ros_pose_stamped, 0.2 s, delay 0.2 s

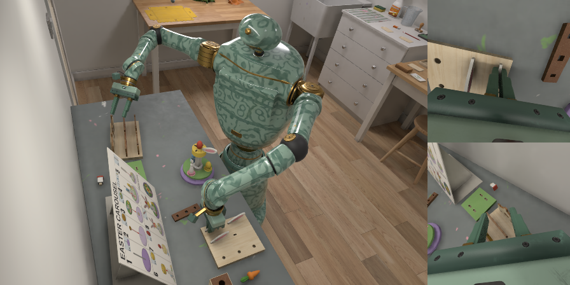R 506 -390 188, 72 26 -65, 33 -94 -1, 43. L 615 190 30, 0 0 -100, -51 -86 0, 4. Base. Camera 1162 489 1023, -63 -38 -68, -59 80 10
right_pose: {position: {x: 0.5055, y: -0.3904, z: 0.1879}, orientation: {x: -0.894, y: -0.151, z: -0.414, w: 0.075}}
right_gripper: {position: 0.0426}
left_pose: {position: {x: 0.6146, y: 0.1904, z: 0.0300}, orientation: {x: -0.965, y: 0.262, z: 0.000, w: 0.001}}
left_gripper: {position: 0.0040}
base: {forward: 0.0000, left: 0.0000, turn_left: 0.000}

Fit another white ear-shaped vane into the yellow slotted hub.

right_pose: {position: {x: 0.5056, y: -0.3904, z: 0.1879}, orientation: {x: -0.894, y: -0.151, z: -0.414, w: 0.075}}
left_pose: {position: {x: 0.6109, y: 0.1856, z: 0.0661}, orientation: {x: -0.972, y: 0.237, z: 0.000, w: 0.002}}
left_gripper: {position: 0.0000}
base: {forward: -0.0001, left: -0.0001, turn_left: 0.000}
